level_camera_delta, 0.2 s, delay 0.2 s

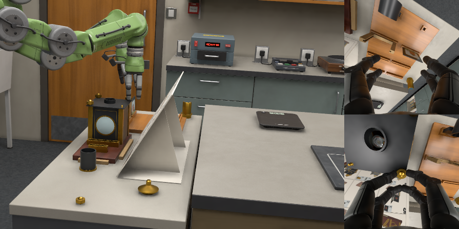R -120 377 1697, 0 100 0, -9 0 100, 16, tips 17 -16 146, 18 16 146, -18 5 142, -18 -5 142. L -156 372 1927, 19 98 6, -30 0 96, 93, tips 18 54 147, 18 -54 146, -18 -54 147, -18 54 147. Base. Camera 543, 1 25 97, 100 -6 0

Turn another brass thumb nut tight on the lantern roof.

R501500496500520500485t501531482i500456472m500470479r500531478 L500500500500500500501t500500500i500500500m500500500r500500500 B500500500
